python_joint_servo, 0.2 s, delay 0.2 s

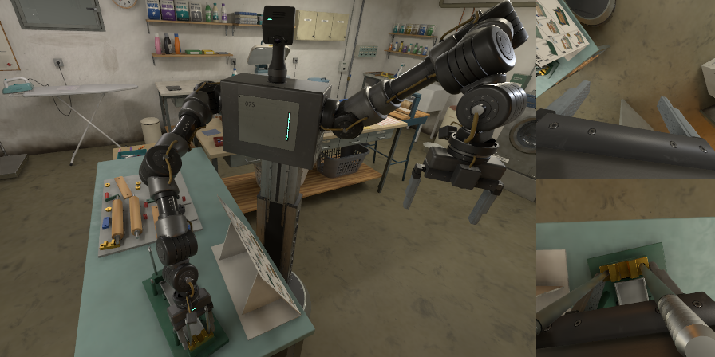R joints 76 -4 -128 51 -33 9 -83, 621 -3 886, 16 27 -95, 85 -52 -1, 72. L joints -16 136 18 105 -72 41 126, 427 486 1357, 0 0 -100, 0 100 0, 110. Torso joints 916. Base. Camera 946 292 1668, -81 -28 -52, -35 94 5
right.servo_j([1.323, -0.062, -2.229, 0.883, -0.583, 0.155, -1.445])
right.gripper.move(0.072)
left.servo_j([-0.286, 2.373, 0.310, 1.831, -1.248, 0.707, 2.199])
left.gripper.move(0.110)
torso.move(0.916)
base.move(0.000, 0.000, 0.000)

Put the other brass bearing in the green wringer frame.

right.servo_j([1.321, -0.064, -2.229, 0.880, -0.584, 0.152, -1.442])
right.gripper.move(0.087)
left.servo_j([-0.285, 2.373, 0.310, 1.832, -1.249, 0.707, 2.199])
